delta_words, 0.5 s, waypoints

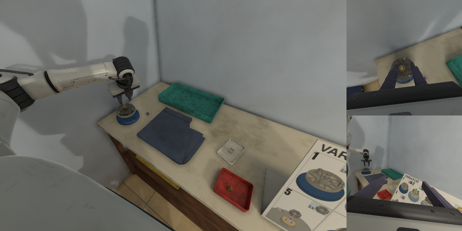R 401 181 -124, -11 13 99, 99 -2 11, 128. L -264 397 536, -34 85 41, 75 -3 66, 42. Base. Head 26 44. Camera 530, 0 69 72, 100 0 0

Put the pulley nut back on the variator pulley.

R down 1 L right 93 down 66 away 22 tipnear 16 ccw 28 tipright 22 close 6 B500500500
